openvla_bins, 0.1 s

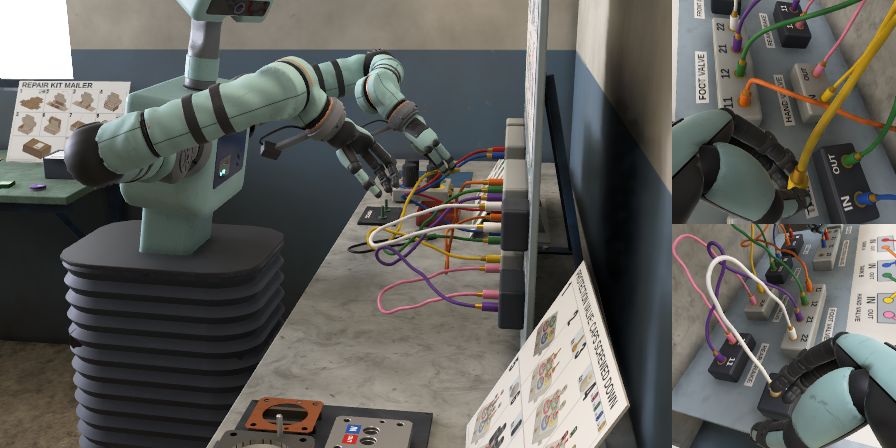R 66 -53 1303, 54 84 -8, 51 -25 83, 27, tips 13 19 105, 18 59 105, 3 59 105. L 214 -109 1792, 60 69 41, -36 -23 90, 8, tips 12 -27 104, 19 -48 105, 4 -48 105. Base. Camera 659, -2 -96 -28

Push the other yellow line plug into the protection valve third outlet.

128 128 128 128 128 128 87 128 128 128 128 128 128 128 128 128 140 122 133 129 149 133 0 128 128 128 128 128 128 128 128 128 128 128 128
